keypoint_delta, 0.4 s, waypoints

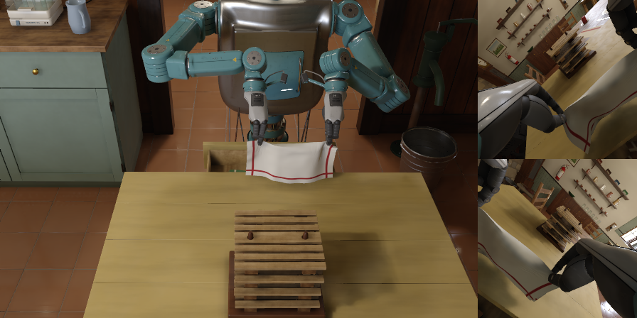R 61 824 1118, 0 100 -10, -1 -10 -100, 0, tips 15 40 123, 17 53 124, 7 45 63. L 257 823 1117, 0 100 -10, 1 10 100, 0, tips 15 -40 123, 17 -54 124, 6 -45 63. Base. Camera 1779, 0 62 78, 100 0 0

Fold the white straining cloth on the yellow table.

R503500500498500500498500500t501513495i502486494m500500500 L503500500499500500499500500t501488496i502512495m500500500 B500502500
